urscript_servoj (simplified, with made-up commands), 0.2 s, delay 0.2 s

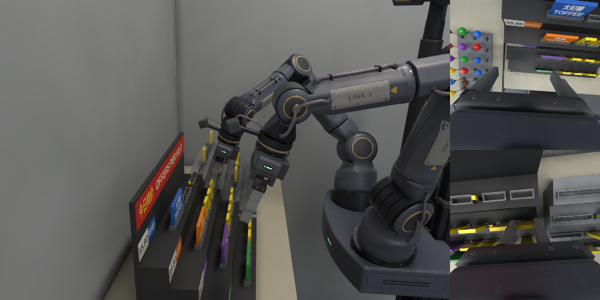R joints -4 41 36 91 -59 62 61, 536 -35 171, 35 0 -94, 0 -100 0, 35. L joints 19 -3 12 102 -18 59 -5, 424 333 274, 34 0 -94, 0 -100 0, 107. Torso joints 473. Base. Camera 421 1008 620, 7 -94 -33, -100 -8 2
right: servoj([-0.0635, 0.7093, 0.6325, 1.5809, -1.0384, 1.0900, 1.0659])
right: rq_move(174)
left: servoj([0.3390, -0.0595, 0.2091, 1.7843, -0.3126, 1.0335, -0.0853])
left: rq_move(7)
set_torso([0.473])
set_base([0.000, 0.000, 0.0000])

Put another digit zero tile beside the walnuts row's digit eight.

right: servoj([-0.0633, 0.7181, 0.6221, 1.5948, -1.0501, 1.0707, 1.0798])
right: rq_move(192)
set_base([0.000, 0.000, 0.0002])
